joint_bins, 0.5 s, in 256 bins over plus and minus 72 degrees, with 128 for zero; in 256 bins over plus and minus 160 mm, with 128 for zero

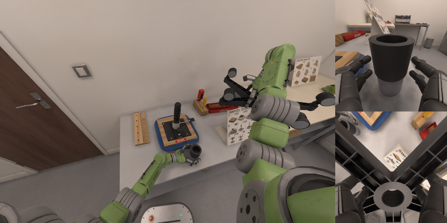R joints 35 67 34 13 119 149 115, 583 -550 1122, 0 0 -100, 86 -51 0, 118, tips 17 -64 145, 18 70 144, -18 45 146, -18 -40 146. L joints -31 2 22 41 112 -55 -9, 442 -236 766, 18 -96 -21, -98 -18 0, 89, tips 19 53 146, 18 -53 146, -18 -53 146, -18 53 146. Torso joints 703. Base. Camera 117 -13 1552, 70 -7 -71, -10 -100 0

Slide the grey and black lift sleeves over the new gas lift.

128 128 128 128 128 128 128 209 128 128 128 128 128 128 128 128 128 128 128 128 128 128 128 128 128 128 128 148 128 122 128 128 136 128 128 136 128 128 120 128 128 128 128 128
